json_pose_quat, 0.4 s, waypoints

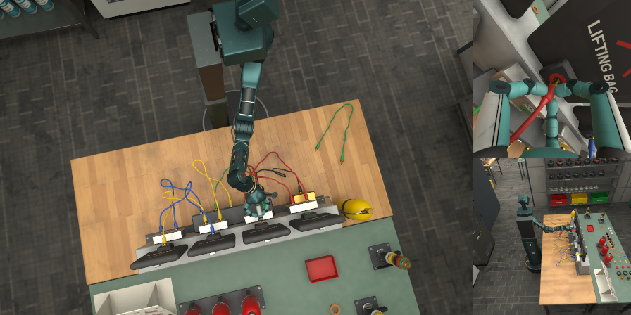R -39 -683 261, 2 -89 -46, -87 -25 43, 15, tips 0 -17 136, 11 6 136, -15 9 136. Base. Camera -122 -563 1482, 3 14 -99, 98 -22 0
{"arm": {"position": [-0.039, -0.683, 0.261], "rotation": [0.444, 0.743, -0.424, 0.267], "gripper": 0.015, "thumb": [0.000, -0.017, 0.136], "index": [0.011, 0.006, 0.136], "middle": [-0.015, 0.009, 0.136]}, "base": [0.000, 0.000, 0.000]}

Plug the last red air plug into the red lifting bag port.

{"arm": {"position": [-0.039, -0.686, 0.264], "rotation": [0.468, 0.729, -0.415, 0.280], "gripper": 0.000, "thumb": [0.000, -0.006, 0.129], "index": [0.006, 0.003, 0.132], "middle": [-0.002, -0.002, 0.124]}}
